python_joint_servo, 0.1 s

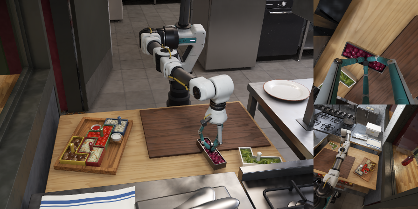R joints 105 0 -89 17 -89 98 10, 775 -38 868, -6 0 -100, -99 -13 6, 8, tips 0 -11 199, 10 6 199, -8 5 199. Torso joints 212. Base. Camera 1754 -418 1683, -85 13 -51, 15 99 0
arm.servo_j([1.835, 0.006, -1.555, 0.297, -1.546, 1.707, 0.167])
arm.gripper.move(0.008)
arm.move_thumb(0.000, -0.011, 0.199)
arm.move_index(0.010, 0.006, 0.199)
arm.move_middle(-0.008, 0.005, 0.199)
torso.move(0.212)
base.move(0.000, 0.000, 0.000)

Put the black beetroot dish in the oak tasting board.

arm.servo_j([1.852, 0.014, -1.552, 0.311, -1.543, 1.724, 0.174])
arm.gripper.move(0.021)
arm.move_thumb(0.000, 0.010, 0.191)
arm.move_index(-0.016, -0.011, 0.185)
arm.move_middle(0.019, -0.011, 0.185)
